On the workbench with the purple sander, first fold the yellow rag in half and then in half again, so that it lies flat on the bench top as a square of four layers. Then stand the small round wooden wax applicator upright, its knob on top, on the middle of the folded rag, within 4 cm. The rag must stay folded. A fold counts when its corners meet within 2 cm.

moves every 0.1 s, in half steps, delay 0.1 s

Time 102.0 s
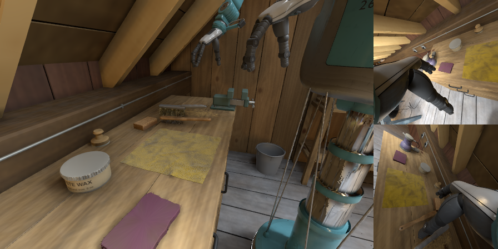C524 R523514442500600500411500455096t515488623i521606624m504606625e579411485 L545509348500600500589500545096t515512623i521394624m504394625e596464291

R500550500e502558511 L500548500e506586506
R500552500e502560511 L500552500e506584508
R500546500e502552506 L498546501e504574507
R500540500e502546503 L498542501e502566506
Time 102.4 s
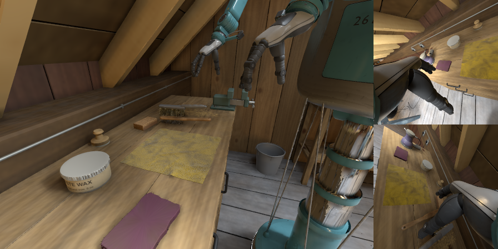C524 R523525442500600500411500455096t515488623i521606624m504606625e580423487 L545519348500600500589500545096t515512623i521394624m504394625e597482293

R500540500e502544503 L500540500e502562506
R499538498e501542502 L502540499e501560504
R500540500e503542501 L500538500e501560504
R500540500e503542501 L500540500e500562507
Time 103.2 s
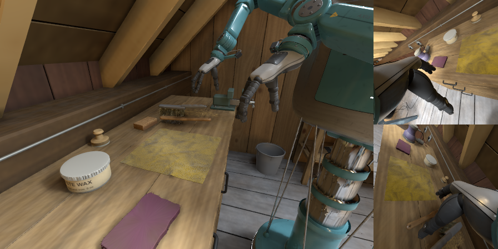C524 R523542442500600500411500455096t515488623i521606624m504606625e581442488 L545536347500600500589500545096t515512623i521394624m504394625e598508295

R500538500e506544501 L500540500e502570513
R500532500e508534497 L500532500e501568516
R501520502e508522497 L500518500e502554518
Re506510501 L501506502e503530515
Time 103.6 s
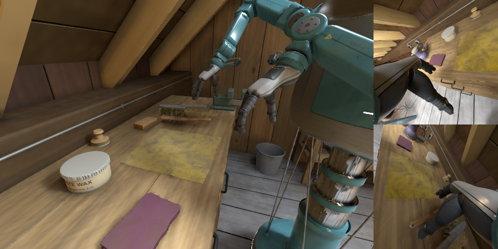C524 R523549442500600500411500455096t515488623i521606624m504606625e582449488 L544543347500600500589500545096t515512623i521394624m504394625e598522299

hold
R500500500
hold
hold
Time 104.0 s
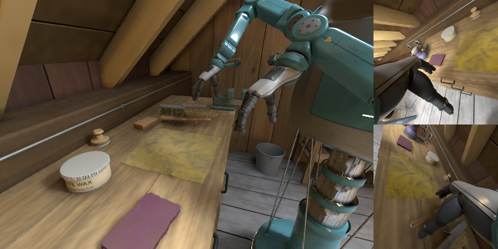C524 R523548442500600500411500455096t515488623i521606624m504606625e582449488 L545543348500600500589500545096t515512623i521394624m504394625e598523299

hold
R492500503501500502500
R476498504502500506500
R454498507505500511500e493530512
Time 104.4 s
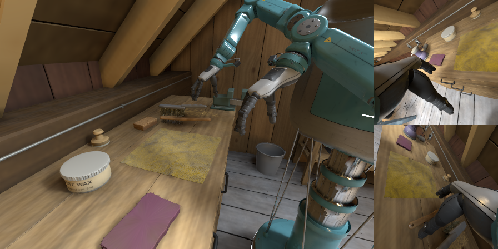C524 R521548442498600501411499455096t515488623i521606624m504606625e582450488 L545543348500600500589500545096t515512623i521394624m504394625e598523299

R433496509508502516500e490546517
R416490511511502519500e485556517
R402484513513502523500e478564515
R394482511515504522500e471574510
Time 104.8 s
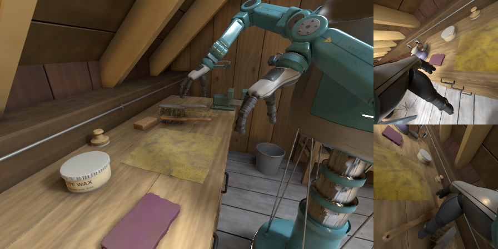C524 R503546445485599508411490456096t515488623i521606624m504606625e578461491 L545543348500600500589500545096t515512623i521394624m504394625e598523299

R389478507515506519500e460582501
R389474503515506514500e454586493
R393472495513506508500
R403472481511502502500
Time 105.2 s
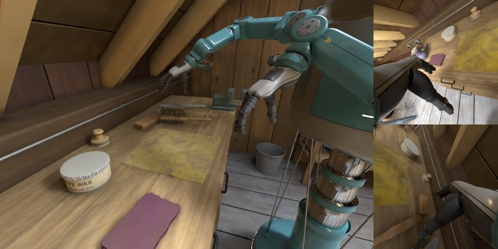C524 R480541446476595519410486458096t515488623i521606624m504606625e569479490 L545543348500600500589500545096t515512623i521394624m504394625e598523299

R417472467508498494500e434576456
R430470451504490488500
R444468432500482483500
R460470416498474479500
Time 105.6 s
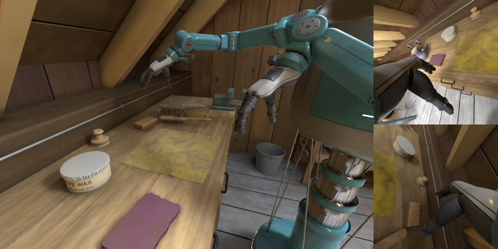C524 R465535436484597520413495452096t515488623i521606624m504606625e554493478 L545543348500600500589500545096t515512623i521394624m504394625e598523299

R475464403494466480500
R490460396491458480500e442518414
R500456393490454482500e448510412
R512456396490452485500e453498416
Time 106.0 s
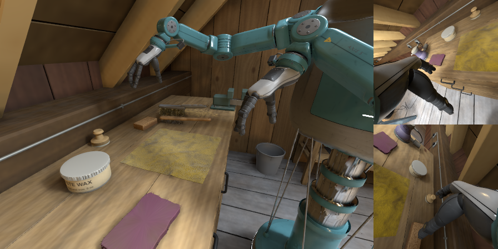C524 R462527414494599511430504428096t515488623i521606624m504606625e540497459 L545543348500600500589500545096t515512623i521394624m504394625e598523299

R517454404489454488500e464488425
R521456416489458491500e470484434
R521462431491464494500e479484447
R519472449493472497500e486490461
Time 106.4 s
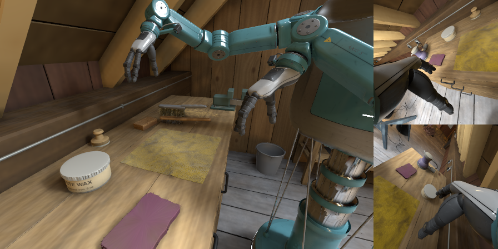C524 R466517395499600503457502410096t515488623i521606624m504606625e534494445 L545543348500600500589500545096t515512623i521394624m504394625e598523299

R514480467494480499500
R506490484
R502498496499498498500
R500502500
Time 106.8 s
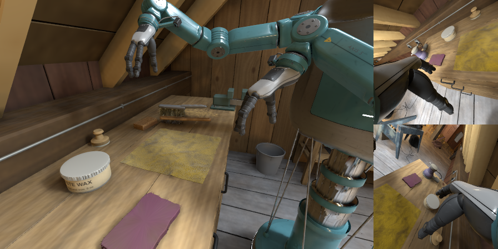C524 R468515391500600500465500406096t515488623i521606624m504606625e533493442 L545543348500600500589500545096t515512623i521394624m504394625e598523299

hold
hold
Rt500505501i500495501m500495500 L492494503500510500500t500496501i500505501m500505500e492486488
Rt500510501i500490501m500489500 L486488507500520500500t500490501i500510501m500511500e485468478
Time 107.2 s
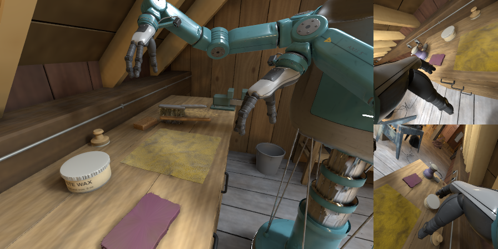C524 R468515391500600500465500406096t515489623i521604625m504605625e533493441 L544542348500600500590500543096t515511623i521396625m504395625e598522298

Rt500511501i500488501m500488500 L481482511500526500500t500489501i500512501m500512500e483458475
Rt500513500i500488500m500488500 L476478514500532500500t500487500i500512500m500512500e483454475
Rt500512500i500489500m500488500 L474476515500536500500t500488500i500511500m500512500e485452474
Rt500512500i500489500m500488500 L473476513500536500500t500488500i500511500m500512500e489454476
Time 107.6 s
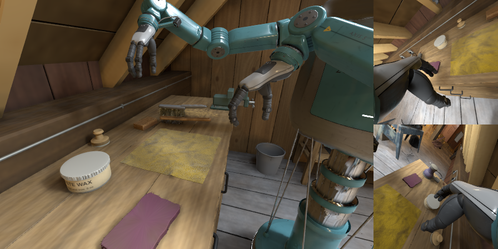C524 R468515391500600500465500406068t515505624i521588626m504589625e533494441 L539538351500600499598500521069t515495624i521412626m504411625e594512293

Rt500513500i500489500m500488500 L471476515503536501500t500488500i500511500m500512500e492462484
R500500500t500501500i500500499m500499500 L472476516502538499500t500496500i500502500m500501500
Rt500511499i500494499m500497499 L472476516500538500500t501483498i500510499m500505499
Rt500500499i500497500m500497500 L472474516501538502500t500498500i500504500m500504500
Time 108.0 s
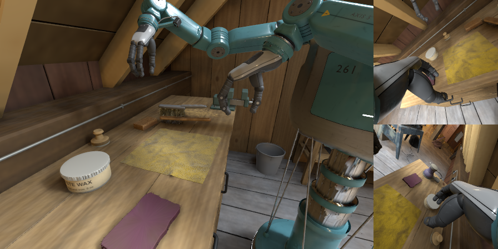C524 R468515391500600500465500406051t515514624i521580625m504581625e533493441 L533533354500600500600500494048t516483624i521421625m504419625e592506291

Rt500503500i500495500m500495500 L474476515501536502500t500499500i500502500m500501500
Rt500501500i500497500m500496500 L471476515500536500500i500499500m500502500e492468498
Rt501515498i500491499m500496499 L471476515500538500500e489456498
Rt500501500i500499500m500498500 L472476516500538500500m500502500e490454500
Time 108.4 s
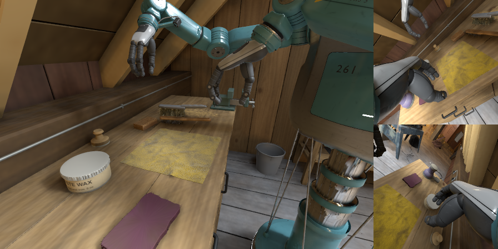C524 R468515391500600500465500406038t515521624i521573625m504575625e533493441 L527528357500600499594500466043t516482624i521424625m504423625e590499291

Rt500506500i500496500m500497500 L472476516503536501500e489456505
Rt499494501i500504501m500500501 L472476516501536502500e490456510
L473476513500538500500e490458517
Ri500503500 L473478513500538500500e488462525
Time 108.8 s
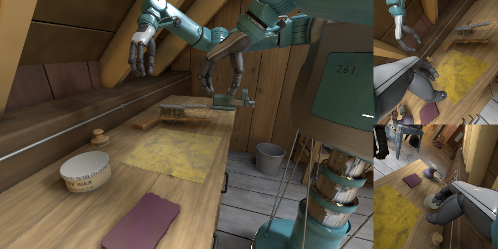C524 R468515391500600500465500406038t515521624i521574626m504574625e533493441 L521522361500600500581500442043t516482624i521424625m504424625e588489294

Rt500498500m500501500 L471478515500538500500e490464531
L471476515500536500500e488466542
L474476515500534500500e489468548
L476480514500532500500e493468553
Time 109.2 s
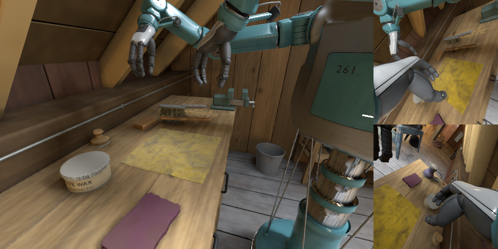C524 R468515391500600500465500406041t515519624i521575625m504575625e533493441 L515517364501600500563500422043t516482624i521424625m504424625e585482303

L481484511500528500500e494476555
L484486508500522500500e499478549
L491492504501512502500e497486528
hold
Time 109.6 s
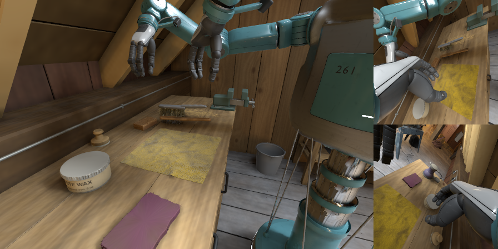C524 R468515391500600500465500406041t515519624i521575625m504575625e533494441 L512515366500600500550500413043t516482624i521424625m504424625e584477312

L500500500498500501500
hold
L500502500
R498506501 L499508498e499512498
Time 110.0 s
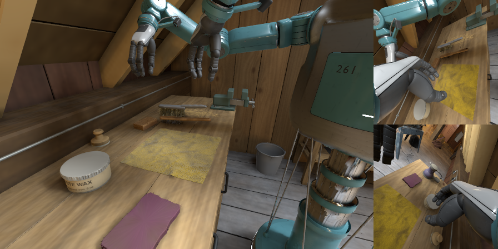C524 R468515391500600500465500406041t515519624i521575625m504575625e533493441 L512515366500600500550500413043t516482624i521424625m504424625e584477313

R499516498e498522497 L499516498e496530498
R499528498e497538495 L500526500e493544497
R499538498e495548496 L498536501502500499500e494554494
R498544501e494552499 L499546498e493560493
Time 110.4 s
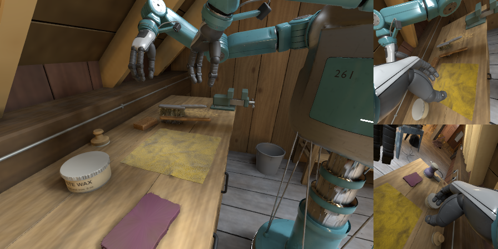C524 R468520390500600500465500406041t515519624i521575625m504575625e532500441 L512520366500600500550500413043t516482624i521424625m504424625e583486312

R500550500e496556501 L499552498e492564491
R500546500e496552501 L500546500e492558491
R498538501502500499500e493546500 L500538500e491550494
R500536500e493544500 L500536500e491548494
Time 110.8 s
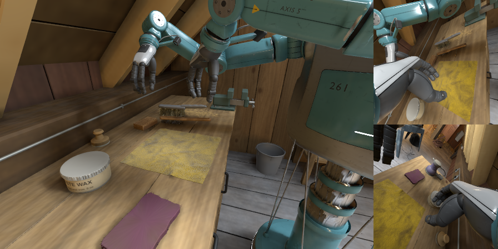C524 R467530391501600500465501406041t515519624i521575625m504575625e531511441 L512530366500600501550500413043t516482624i521424625m504424625e581498310

R500540500e494548502 L500540500e491552494
R500542500e495548503 L500540500e491550494
R500536500e494544502 L500534500e491546494
R500534500e492542503 L500534500e491544494
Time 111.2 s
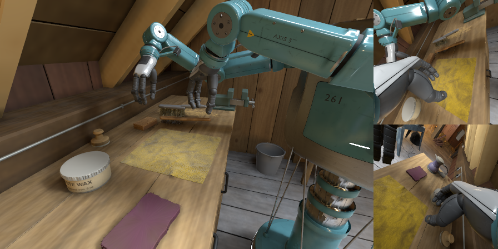C524 R467539391501600501465501406041t515519624i521575625m504575625e530521441 L511538366500600500550500413043t516482624i521424625m504424625e580509308

R500534500e492544503 L500536500e490546492
R499540498e492548503 L500540500e490552492
R499540498e492548503 L500540500e490552492
R500538500e492546503 L500538500e488550493
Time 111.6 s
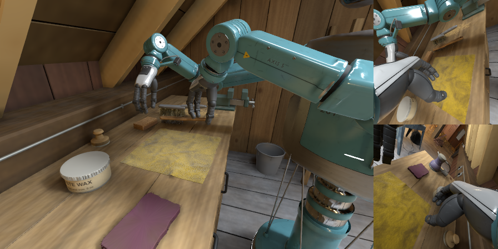C524 R467547390501600501465501406041t515519624i521575625m504575625e528531442 L511547366500600500550500413043t516482624i521424625m504424625e578520306

R500538500e493548504 L500538500e488550493
R500542500e492550503 L500540500e488554493
R500542500e492550503 L500542500e488554493
R500540500e492548503 L500540500e488552493
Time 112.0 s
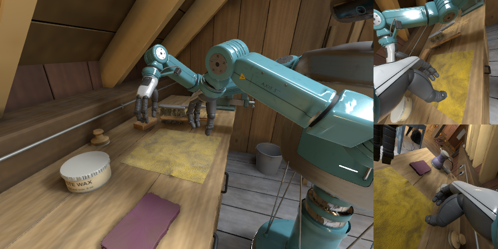C524 R467556390501600501465501406041t515519624i521575625m504575625e527542442 L511555366500600500550500413043t516482624i521424625m504424625e575532305

R501536502e492546503 L500536500e488550493
R501536502e492546503 L500536500e487550495
R500538500e493548504 L500538500e488554496
R500538500e492548506 L502538499e488556496
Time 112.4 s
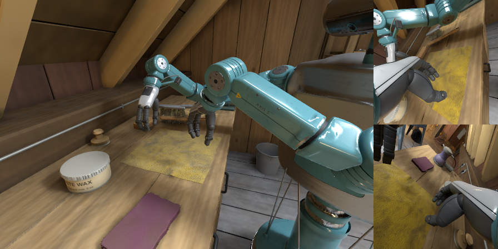C524 R467564390501600501465501406041t515519624i521575625m504575625e525552443 L511564366500600500550500413043t516482624i521424625m504424625e573543303

R500534500e491546504 L503534501e488552496
R501522502e489542502 L501526502e486544497
R503512501498500501500e494526502 L501512502e489528502
R503504501e498510501 Le497512502
